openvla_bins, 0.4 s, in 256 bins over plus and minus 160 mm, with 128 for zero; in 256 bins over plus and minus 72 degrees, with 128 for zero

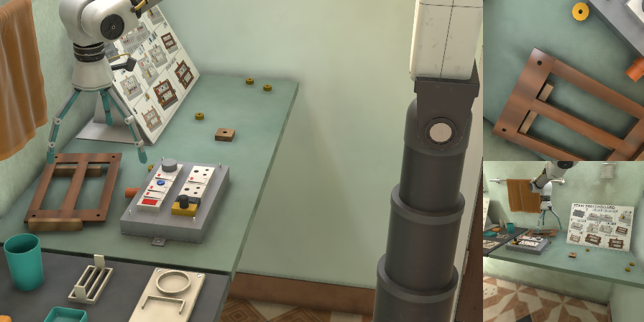R -290 -27 1478, 1 86 51, 0 51 -86, 175, tips 0 -106 193, 92 53 194, -92 53 193. Base. Camera 779, -1 -87 -49

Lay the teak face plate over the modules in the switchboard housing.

98 142 145 131 128 128 255 128 128 128 128 128 128 128 128 128 128 128 128
